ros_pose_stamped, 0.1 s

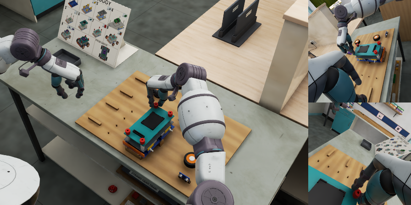R 876 42 893, -1 11 -99, 5 99 11, 0, tips 9 44 154, 37 65 156, 9 56 87. L 643 261 991, -1 2 -100, -69 72 2, 14, tips 21 -34 153, 23 -82 155, 9 -55 93. Base. Camera 111 -545 1905, 54 42 -72, 61 -79 0
right_pose: {position: {x: 0.8763, y: 0.0423, z: 0.8927}, orientation: {x: -0.025, y: -0.998, z: -0.053, w: 0.005}}
right_gripper: {position: 0.0000}
right_thumb: {thumb_x: 0.0091, thumb_y: 0.0444, thumb_z: 0.1536}
right_index: {index_x: 0.0368, index_y: 0.0651, index_z: 0.1558}
right_middle: {middle_x: 0.0089, middle_y: 0.0561, middle_z: 0.0868}
left_pose: {position: {x: 0.6430, y: 0.2609, z: 0.9914}, orientation: {x: -0.373, y: 0.928, z: 0.011, w: 0.000}}
left_gripper: {position: 0.0140}
left_thumb: {thumb_x: 0.0211, thumb_y: -0.0341, thumb_z: 0.1530}
left_index: {index_x: 0.0229, index_y: -0.0824, index_z: 0.1549}
left_middle: {middle_x: 0.0089, middle_y: -0.0547, middle_z: 0.0927}
base: {forward: 0.0000, left: 0.0000, turn_left: 0.000}

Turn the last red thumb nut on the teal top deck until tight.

right_pose: {position: {x: 0.8764, y: 0.0420, z: 0.8922}, orientation: {x: -0.025, y: -0.998, z: -0.053, w: 0.005}}
right_gripper: {position: 0.0001}
right_thumb: {thumb_x: 0.0185, thumb_y: 0.0491, thumb_z: 0.1536}
right_index: {index_x: 0.0319, index_y: 0.0580, index_z: 0.1528}
right_middle: {middle_x: 0.0089, middle_y: 0.0561, middle_z: 0.0865}
left_pose: {position: {x: 0.6431, y: 0.2609, z: 0.9914}, orientation: {x: -0.373, y: 0.928, z: 0.011, w: 0.000}}
left_gripper: {position: 0.0142}
left_thumb: {thumb_x: 0.0210, thumb_y: -0.0342, thumb_z: 0.1530}
left_index: {index_x: 0.0227, index_y: -0.0826, index_z: 0.1550}
base: {forward: 0.0000, left: -0.0001, turn_left: 0.000}
